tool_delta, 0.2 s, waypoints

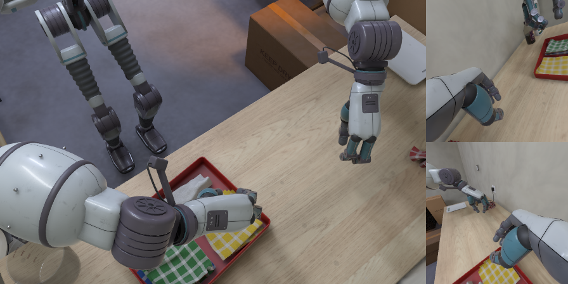R 32 708 283, 8 82 56, 99 0 -15, 26, tips 21 35 153, 30 81 155, 6 81 155. L 317 773 433, 0 100 -8, -5 8 100, 22, tips 21 -37 153, 30 -79 155, 5 -79 154. Base. Camera 1790, 0 87 50, 100 0 0

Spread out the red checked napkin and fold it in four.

R513501507490509509499t500500500 L458509502498498491500t500500500i500501500m500500500 B500500500
